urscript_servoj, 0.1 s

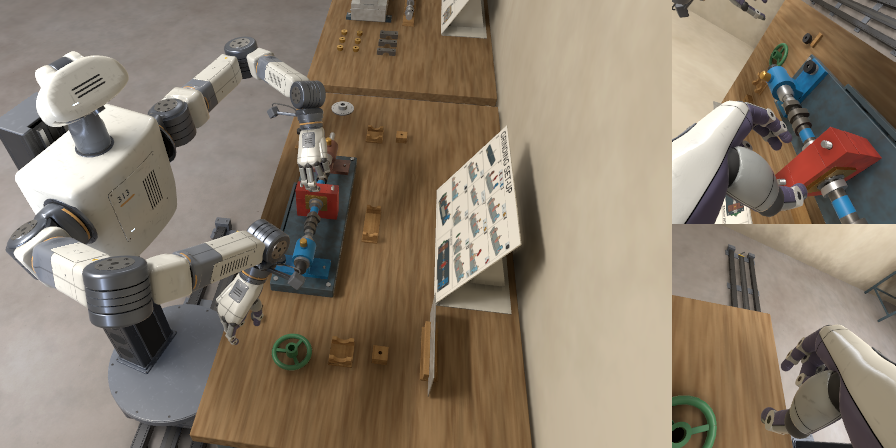R joints 115 17 -120 101 -69 102 1, 461 -138 126, 1 0 -100, -31 -95 0, 30, tips 15 15 125, 15 78 126, 6 44 74, -10 40 66, -22 39 60. L joints 97 91 -88 123 112 -62 -53, 420 323 167, 25 7 -97, -24 97 1, 48, tips 15 -15 124, 24 -78 125, 6 -78 125, -10 -41 66, -22 -39 60. Torso joints 636. Base. Camera 886 -631 1145, -27 62 -74, 92 39 0
servoj([2.0062, 0.2992, -2.0934, 1.7652, -1.1964, 1.7889, 0.0206]) # right
rq_move(175) # right
set_thumb([0.015, 0.015, 0.125]) # right
set_index([0.015, 0.078, 0.126]) # right
set_middle([0.006, 0.044, 0.074]) # right
set_ring([-0.010, 0.040, 0.066]) # right
set_little([-0.022, 0.039, 0.060]) # right
servoj([1.6894, 1.5967, -1.5411, 2.1515, 1.9548, -1.0837, -0.9175]) # left
rq_move(128) # left
set_thumb([0.015, -0.015, 0.124]) # left
set_index([0.024, -0.078, 0.125]) # left
set_middle([0.006, -0.078, 0.125]) # left
set_ring([-0.010, -0.041, 0.066]) # left
set_little([-0.022, -0.039, 0.060]) # left
set_torso([0.636])
set_base([0.000, 0.000, 0.0000])

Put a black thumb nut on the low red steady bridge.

servoj([1.9539, 0.2080, -2.0907, 1.6984, -1.0883, 1.7514, 0.2032]) # right
rq_move(215) # right
set_thumb([0.016, 0.023, 0.124]) # right
set_index([0.016, 0.069, 0.124]) # right
set_middle([0.006, 0.044, 0.073]) # right
set_ring([-0.010, 0.040, 0.065]) # right
set_little([-0.021, 0.039, 0.059]) # right
servoj([1.6876, 1.5986, -1.5431, 2.1522, 1.9550, -1.0803, -0.9207]) # left
rq_move(127) # left
set_thumb([0.016, -0.015, 0.124]) # left
set_little([-0.021, -0.039, 0.060]) # left
set_torso([0.637])
set_base([0.000, 0.000, -0.0001])
